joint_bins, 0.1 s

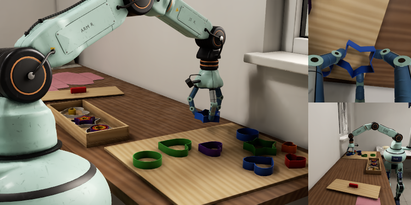R joints 79 58 59 7 62 -61, 104 -650 916, 0 0 -100, 93 -37 0, 59, tips 0 -39 147, 31 20 146, -31 19 146. Torso joints 291. Base. Camera -955 249 1325, 81 -53 -26, -54 -84 0

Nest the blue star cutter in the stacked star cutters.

121 118 144 128 121 134 79 128 128 128 128 128 128 128 128 128 128 128 128 128
